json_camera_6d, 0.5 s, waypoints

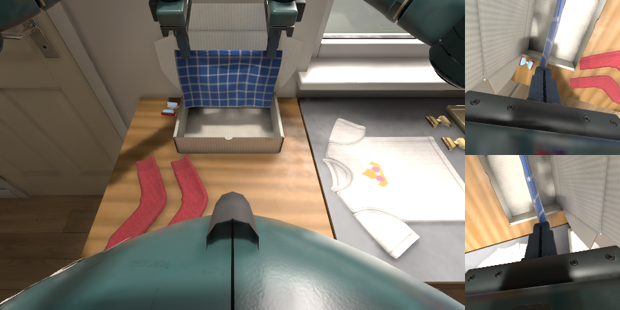R 89 -238 521, -1 46 89, 0 -89 46, 2. L -108 -238 520, 1 46 89, 0 89 -46, 2. Base. Head 0 53. Camera 530, 0 -60 -80
{"right": {"position": [0.089, -0.238, 0.521], "rotation": [-1.000, -0.005, -0.007, 0.001, -0.886, 0.463], "gripper": 0.002}, "left": {"position": [-0.108, -0.238, 0.520], "rotation": [1.000, -0.007, -0.006, 0.004, 0.888, -0.461], "gripper": 0.002}, "base": [0.000, 0.000, 0.000], "head": [0.000, 0.923]}

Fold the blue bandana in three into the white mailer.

{"right": {"position": [0.091, -0.205, 0.572], "rotation": [-1.000, -0.005, -0.006, 0.001, -0.886, 0.463], "gripper": 0.001}, "left": {"position": [-0.105, -0.205, 0.570], "rotation": [1.000, -0.007, -0.005, 0.004, 0.887, -0.461], "gripper": 0.000}, "base": [0.000, 0.000, 0.000], "head": [0.000, 0.923]}
